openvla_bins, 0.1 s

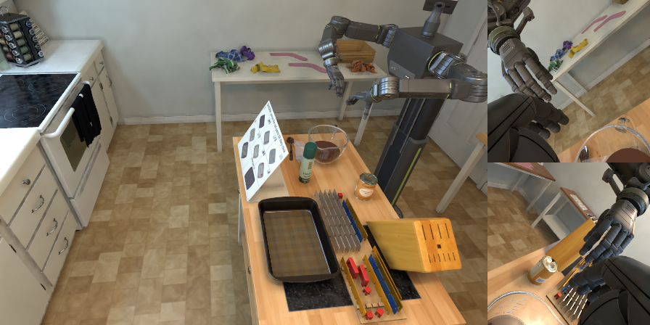R 433 -337 1434, -1 85 52, 33 50 -80, 81, tips 12 -11 103, 18 89 104, 3 90 105, -11 90 102, -24 88 86. L 494 -226 1305, -11 67 73, 32 72 -61, 81, tips 12 11 103, 18 -89 104, 3 -90 105, -11 -90 102, -24 -88 86. Base. Camera 1894, 3 -77 -64

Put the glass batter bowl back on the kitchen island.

128 128 128 128 128 128 255 128 128 128 128 128 128 128 128 128 128 128 128 128 128 128 128 128 128 128 128 128 255 128 128 128 128 128 128 128 128 128 128 128 128 128 128 128 134 138 122
